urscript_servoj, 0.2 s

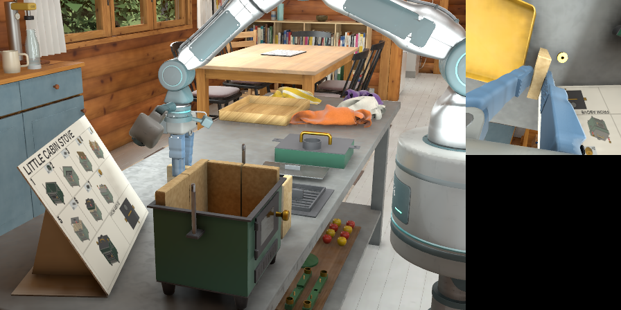R joints 9 57 76 1 47 8, 691 -100 124, 0 1 -100, 29 96 1, 19. Torso joints 241. Base. Camera 479 1291 590, 5 -96 -29, -100 -5 0
servoj([0.1535, 0.9962, 1.3177, 0.0138, 0.8237, 0.1346])
rq_move(200)
set_torso([0.241])
set_base([0.000, 0.000, 0.0000])

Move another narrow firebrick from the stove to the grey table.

servoj([0.1525, 1.0037, 1.3136, 0.0136, 0.8218, 0.1357])
rq_move(152)
